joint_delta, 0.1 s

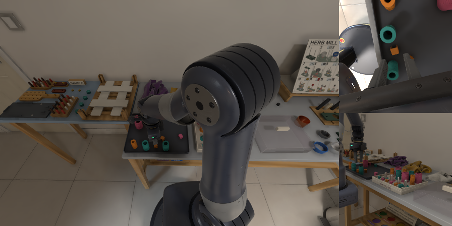R joints -38 25 105 0 50 -64, 350 224 886, 0 0 -100, 98 20 0, 35. Torso joints 451. Base. Head 0 50. Camera 17 154 1472, 64 0 -77, 0 -100 0

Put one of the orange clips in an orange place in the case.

R497534514500452503500 B500500500
